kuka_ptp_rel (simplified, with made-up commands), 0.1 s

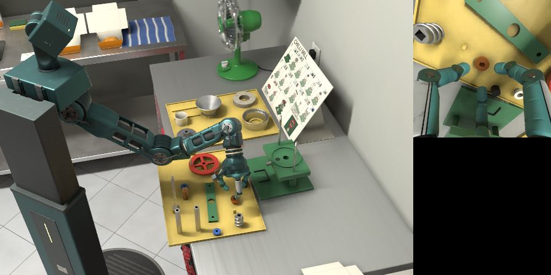R joints 64 47 73 -41 -105 -118, 255 -507 73, 0 0 -100, 79 62 0, 46, tips 0 -31 153, 27 16 153, -27 15 152. Torso joints 629. Base. Camera -854 -1043 1356, 66 38 -64, 47 -88 -4

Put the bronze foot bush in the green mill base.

PTP_REL {A1 -0.05, A2 -0.30, A3 -0.30, A4 0.08, A5 0.43, A6 0.43}
GRIP(45.7)
